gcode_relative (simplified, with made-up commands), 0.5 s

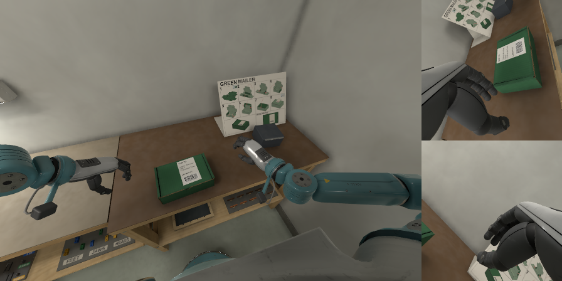R 421 -215 170, 67 15 -73, 70 23 68, 23, tips 15 28 124, 21 65 125, 4 66 125. L 403 202 175, -1 4 -100, -62 78 3, 42, tips 15 -18 124, 21 -75 126, 4 -76 125. Base. Head -16 47. Camera 131 -22 585, 66 -19 -73, -27 -96 0

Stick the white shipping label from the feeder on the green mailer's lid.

T1 G91 G1 X0.0 Y0.0 Z0.0 A0.0 B0.0 C0.0 S22.8
T2 G91 G1 X-1.0 Y18.4 Z2.2 A-0.5 B-0.6 C1.2 S42.4
